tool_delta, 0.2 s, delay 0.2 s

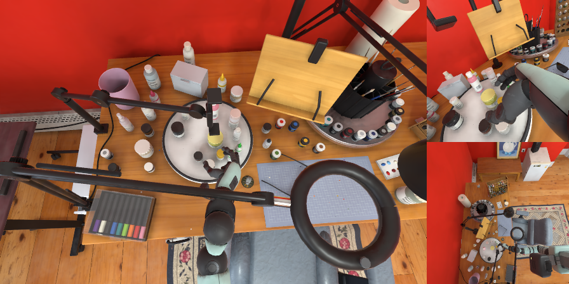R 9 651 198, -45 58 68, 83 0 56, 60, tips 15 9 124, 24 84 125, 5 84 125, -11 40 66, -27 38 59. Base. Camera 813, 0 93 36, 100 0 0

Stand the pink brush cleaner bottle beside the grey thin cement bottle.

R530503546483496513493t500503500i500497500m500497500r500500500l500500499 B500500500
